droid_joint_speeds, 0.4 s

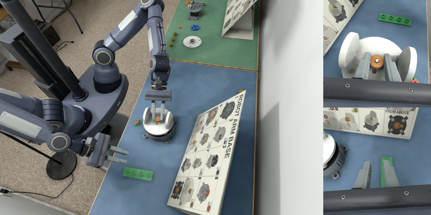R joints -37 -2 -46 134 87 8 58, 445 -218 137, 74 27 -62, 35 -94 0, 22. L joints 36 46 63 112 -38 25 151, 472 1 107, 25 -73 -63, -94 -35 4, 24. Torso joints 468. Base. Camera 728 -330 813, -31 45 -84, 89 45 -9

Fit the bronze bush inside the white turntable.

[0.00, 0.00, 0.00, 0.00, 0.00, 0.00, 0.00, 0.80, -0.01, 0.02, -0.03, 0.00, -0.01, -0.01, -0.02, 1.00, 0.000, 0.000, 0.000, 0.000]
